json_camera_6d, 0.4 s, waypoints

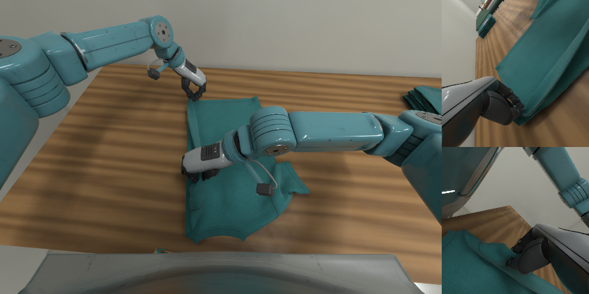R -59 76 417, -22 51 83, -98 -12 -19, 0, tips 14 35 125, 21 48 125, 8 51 125. L -102 -182 599, -22 42 88, -97 -4 -22, 0, tips 14 -46 121, 22 -54 125, 2 -54 125. Base. Head 0 58. Camera 463, 0 -53 -85
{"right": {"position": [-0.059, 0.076, 0.417], "rotation": [-0.001, 0.851, -0.526, -0.976, -0.116, -0.185], "gripper": 0.000, "thumb": [0.014, 0.035, 0.125], "index": [0.021, 0.048, 0.125], "middle": [0.008, 0.051, 0.125]}, "left": {"position": [-0.102, -0.182, 0.599], "rotation": [0.061, 0.905, -0.420, -0.974, -0.037, -0.221], "gripper": 0.000, "thumb": [0.014, -0.046, 0.121], "index": [0.022, -0.054, 0.125], "middle": [0.002, -0.054, 0.125]}, "base": [0.000, 0.000, 0.000], "head": [0.001, 1.014]}

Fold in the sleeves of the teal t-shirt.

{"right": {"position": [-0.047, 0.085, 0.431], "rotation": [-0.001, 0.850, -0.527, -0.945, -0.174, -0.279], "gripper": 0.000, "thumb": [0.019, 0.073, 0.106], "index": [0.018, 0.025, 0.112], "middle": [0.005, 0.038, 0.119]}, "left": {"position": [-0.096, -0.176, 0.607], "rotation": [0.039, 0.917, -0.396, -0.945, -0.094, -0.312], "gripper": 0.000, "thumb": [0.019, -0.072, 0.107], "index": [0.019, -0.033, 0.114], "middle": [0.004, -0.043, 0.119]}, "base": [0.000, 0.000, 0.000], "head": [0.000, 1.014]}
